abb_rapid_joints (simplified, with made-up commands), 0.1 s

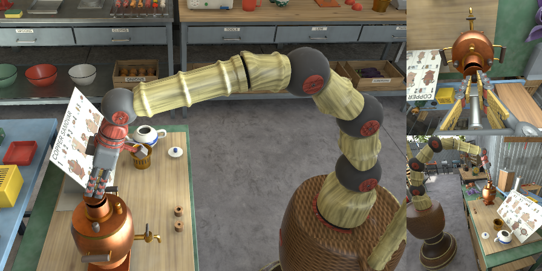R joints -14 17 24 62 -1 56 5, 772 177 354, 35 6 -94, -16 99 1, 14. Torso joints 151. Camera 458 771 1072, 4 -76 -65, -100 -8 3
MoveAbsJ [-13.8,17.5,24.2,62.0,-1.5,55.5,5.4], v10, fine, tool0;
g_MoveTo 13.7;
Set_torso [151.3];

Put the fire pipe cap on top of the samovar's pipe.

MoveAbsJ [-13.8,17.4,24.3,62.1,-1.5,55.3,5.4], v10, fine, tool0;
g_MoveTo 0.0;
